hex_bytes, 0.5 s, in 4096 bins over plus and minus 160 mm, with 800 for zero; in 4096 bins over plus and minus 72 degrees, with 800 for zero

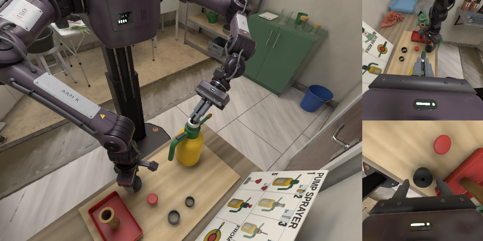R -135 664 267, 1 100 0, -8 0 -100, 72. L 79 452 406, -57 57 -59, -72 0 70, 7. Base. Camera 729, 5 76 65, 100 -7 0

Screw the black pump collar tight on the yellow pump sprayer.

80080B9BB8027F37FC5967FD7F8803800800800B66800800800
